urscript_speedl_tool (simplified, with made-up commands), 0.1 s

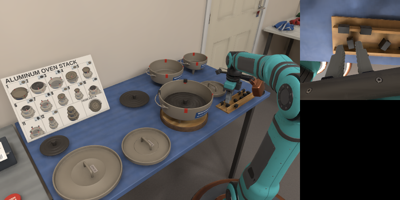R 405 705 1026, 0 100 0, 56 0 83, 21. Camera 762, -1 57 82, 100 1 0

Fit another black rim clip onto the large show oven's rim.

speedl(in_tool([0.003, 0.002, 0.061, 0.00, 0.00, 0.00]), a=5)
rq_move(207)
